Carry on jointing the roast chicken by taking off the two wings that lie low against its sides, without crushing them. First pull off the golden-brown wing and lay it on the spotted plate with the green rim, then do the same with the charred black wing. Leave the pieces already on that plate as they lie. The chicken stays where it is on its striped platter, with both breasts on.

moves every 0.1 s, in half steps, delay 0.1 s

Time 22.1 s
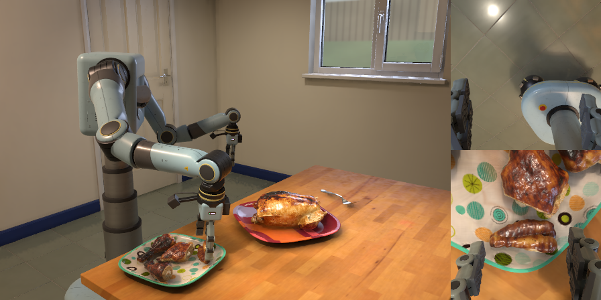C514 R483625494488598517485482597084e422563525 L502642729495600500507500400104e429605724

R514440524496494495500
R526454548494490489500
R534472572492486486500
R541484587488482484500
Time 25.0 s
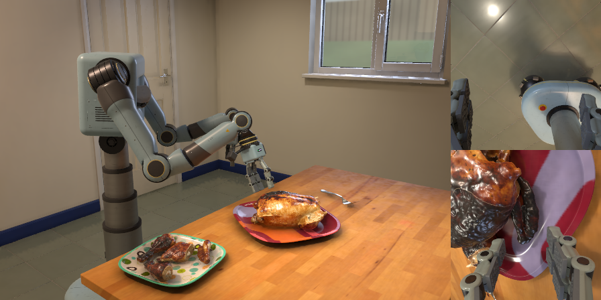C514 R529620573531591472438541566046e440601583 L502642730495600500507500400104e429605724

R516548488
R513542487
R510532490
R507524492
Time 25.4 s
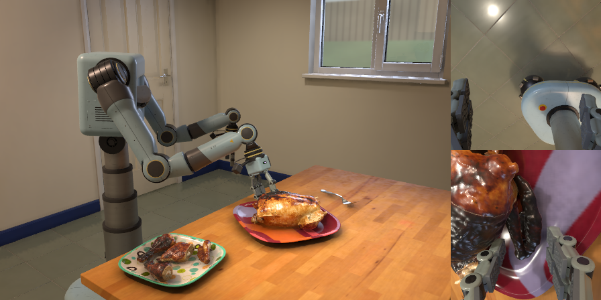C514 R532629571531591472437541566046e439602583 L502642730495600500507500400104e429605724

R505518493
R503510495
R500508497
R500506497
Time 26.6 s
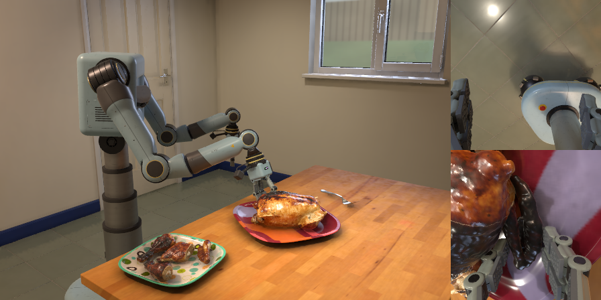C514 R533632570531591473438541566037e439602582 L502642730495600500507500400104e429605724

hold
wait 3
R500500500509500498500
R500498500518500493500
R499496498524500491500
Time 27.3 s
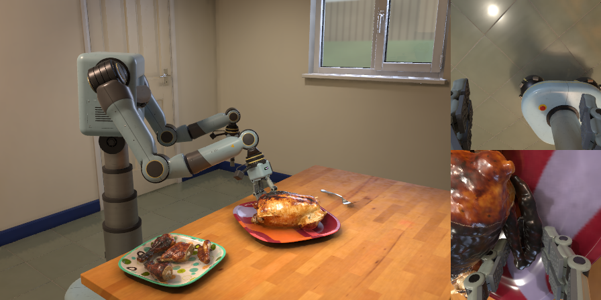C514 R533632570532592476438540568037e438601579 L502642730495600500507500400104e429605724

R497496500527500492500
R497496500527502492500
R497498500524502491500
R497500500516502495500
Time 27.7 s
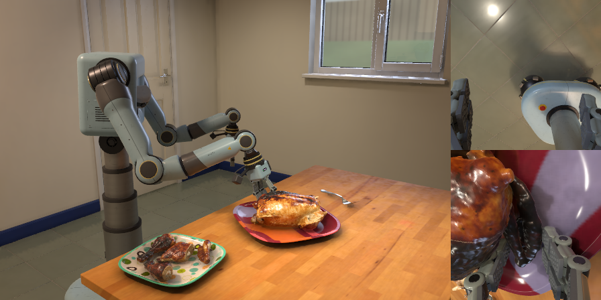C514 R533630570539592492440532573037e435600570 L502642730495600500507500400104e429605724

R498502497509502498507
R499498498503500500506
hold
hold
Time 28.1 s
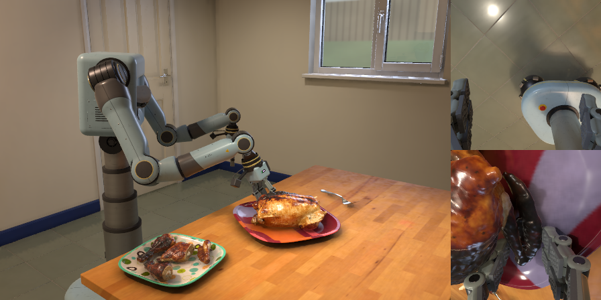C514 R533631570540592497441529575036e434600568 L502642730495600500507500400104e429605724

hold
hold
R495496504
R490494510
R487494513
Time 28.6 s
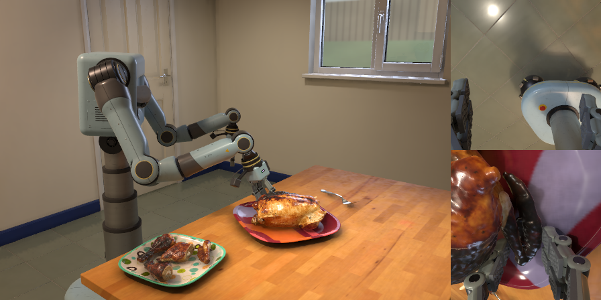C514 R532630571540592497441529576036e433600568 L502642729495600500507500400104e429605724

R487494513
R492496509
hold
hold
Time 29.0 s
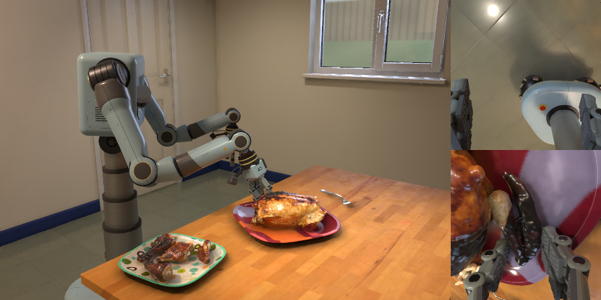C514 R530630573540592497441528575036e432601569 L502642730495600500507500400104e429605724

hold
R498494501
R495486504
R492472506
R489460506
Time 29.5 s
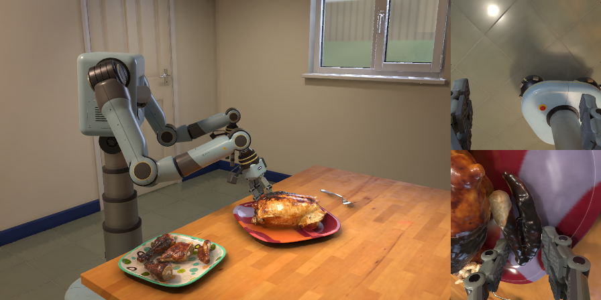C514 R530628573540592497441528575036e432601569 L502642730495600500507500400104e429605724

R488442502498498501500
R487430490497498502500
R478432466495496509500
R467444442494494515500
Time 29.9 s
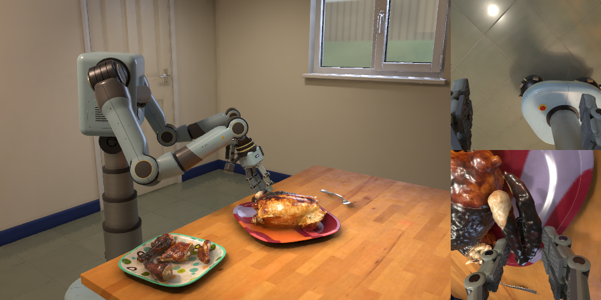C514 R527615573539592496440529574036e435597563 L502642730495600500507500400104e429605724

R457464420493492521500
R451480403491492525500
R448494399490492526500
R448502399491494525500
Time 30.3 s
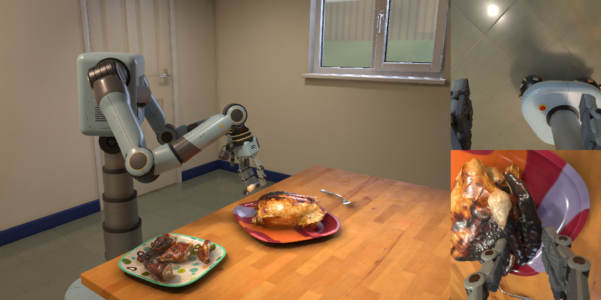C514 R518609555525596493432523569036e432586546 L502642730495600500507500400104e429605724

R448508399493496523500
R448508399495496522500
R447508401496496521500
R447506401496498521500
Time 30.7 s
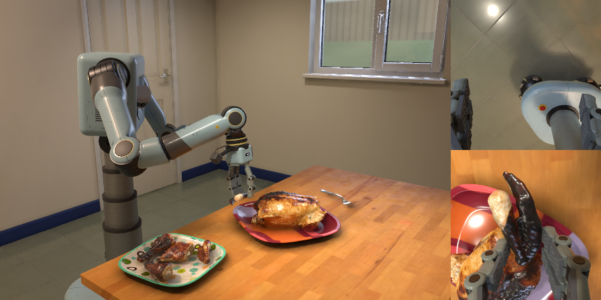C514 R507611534509599489426514566036e425575533 L502642730495600500507500400104e429605724

R447508401495498519500
R448508403497500518500
R448510403498500517500
R450510402498500514500
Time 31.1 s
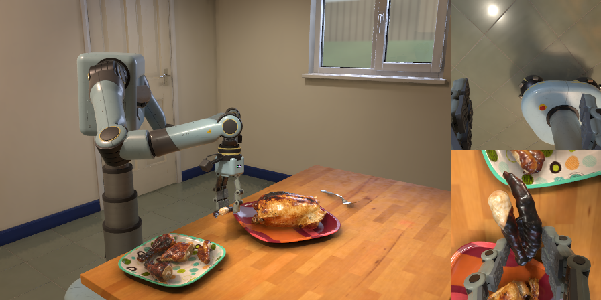C514 R495613514495599488424504565036e419565525 L502642730495600500507500400104e429605724

R449510400498502514500
R448510403497502512500
R450512405499504511500
R453516409499504508500
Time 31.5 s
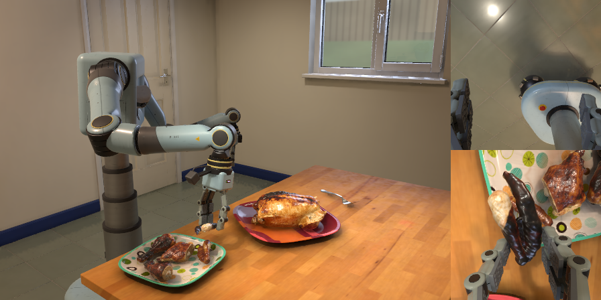C514 R484616493485598488425497566036e416558522 L502642730495600500507500400104e429605724

R463526427498502507500
R473536450497502505500
R487538474
R497530492
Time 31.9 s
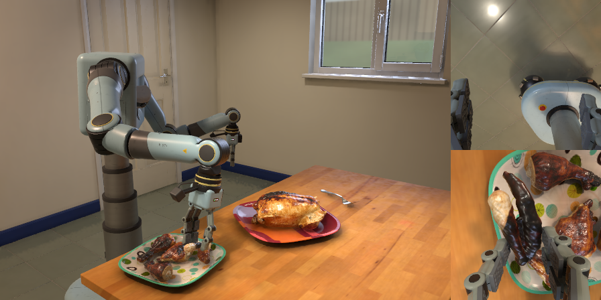C514 R477622479480597488426493567036e418560523 L502642730495600500507500400104e429605724

R501518502
hold
hold
hold
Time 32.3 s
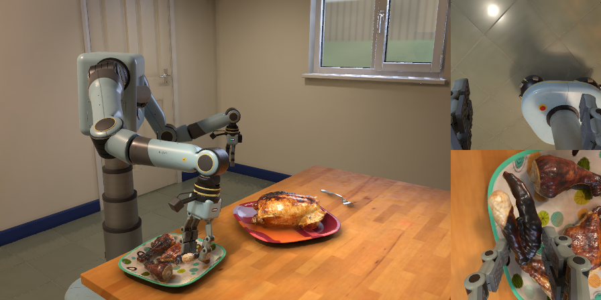C514 R477625479480597488426494567036e419562524 L502642730495600500507500400104e429605724

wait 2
R498502501
R498508501
R499512498
R499510498
R499510498502500499500
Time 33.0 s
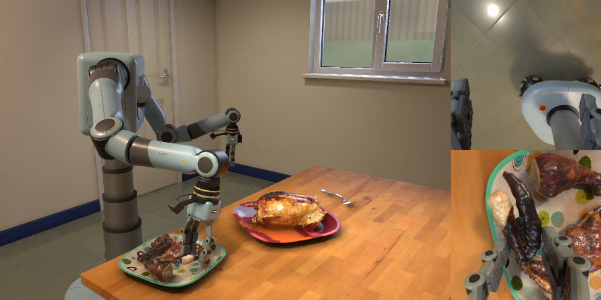C514 R477627479480597488426494567036e419563525 L502642729495600500507500400104e429605724

R499510498
R499510498
R499510498
R498510501
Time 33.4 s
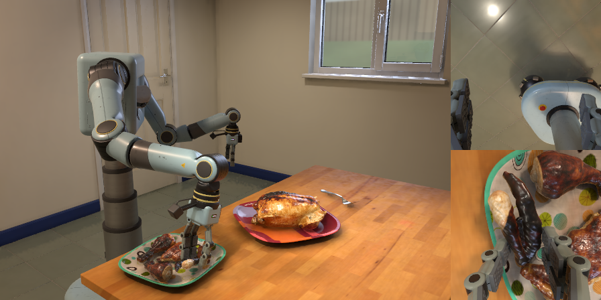C514 R477629478481597489426494567036e420564525 L502642729495600500507500400104e429605724

R498510501
R498512501
R500512500
R500510500
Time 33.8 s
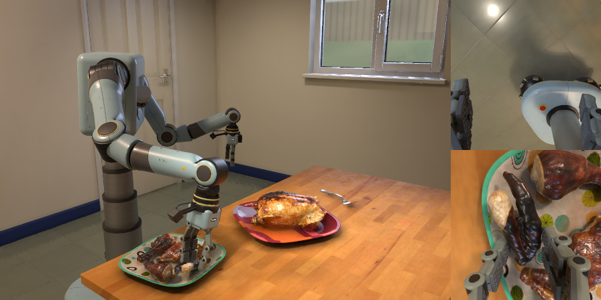C514 R476632478481598489426493567036e420565526 L502642730495600500507500400104e429605724

R500498500
hold
hold
hold
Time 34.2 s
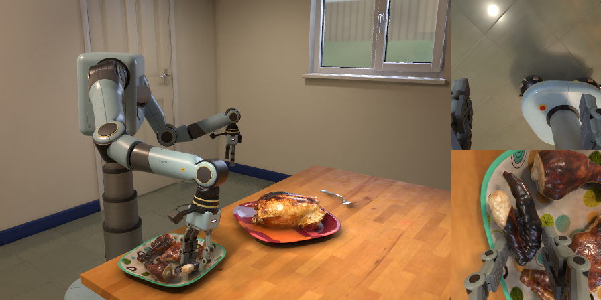C514 R476632478481597489426493567036e420565526 L502642730495600500507500400104e429605724

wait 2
R500498500501500502510
R499496498
R500494500500500500500
R500492500
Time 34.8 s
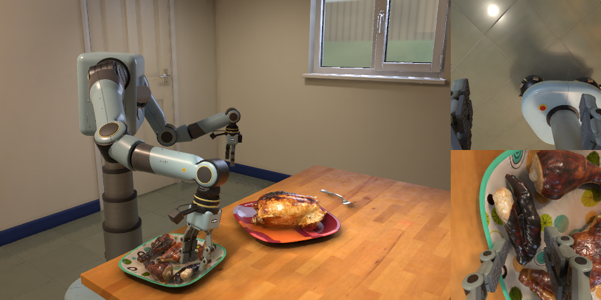C514 R476631478480597489426493567046e421565526 L502642730495600500507500400104e429605724

R501486502
R501474502
R504454502
R506432501500500500523
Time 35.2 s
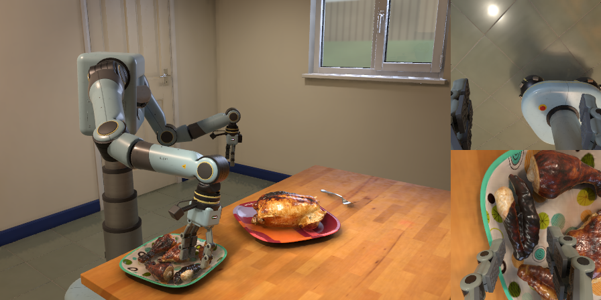C514 R477627478480597489426493567046e420563525 L502642730495600500507500400104e429605724

R508412497
R509404493
R510400487
R510404484
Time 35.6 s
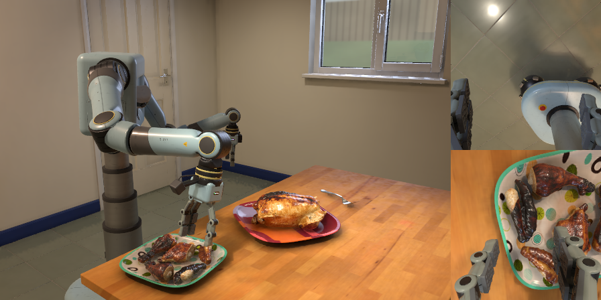C514 R479609477481597488426493567069e421554522 L502642730495600500507500400104e429605724

R507424487
R505450491
R502476496
hold
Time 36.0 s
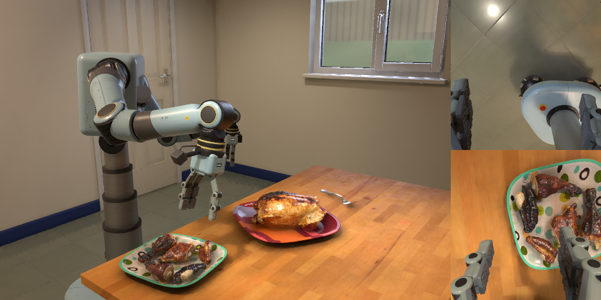C514 R481595475481597489426493567069e425551522 L502642730495600500507500400104e429605724

hold
hold
hold
hold
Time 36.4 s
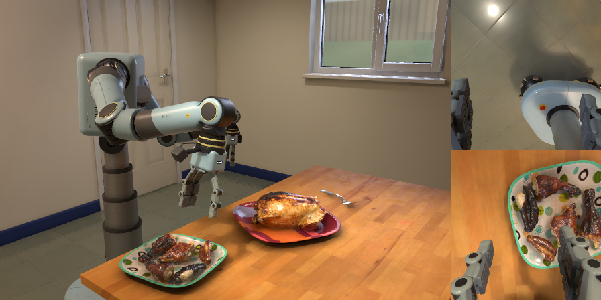C514 R481595475480597489426493567069e425552522 L502642729495600500507500400104e429605724

hold
hold
hold
hold
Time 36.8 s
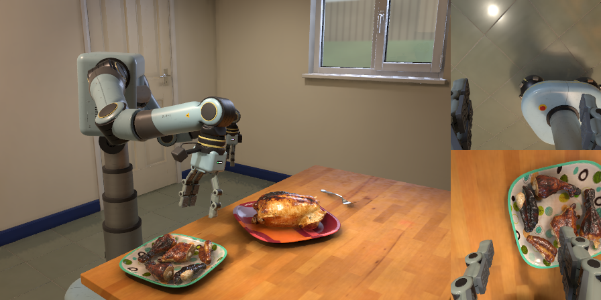C514 R481595475480597489426493567069e425552522 L502642730495600500507500400104e429605724

done
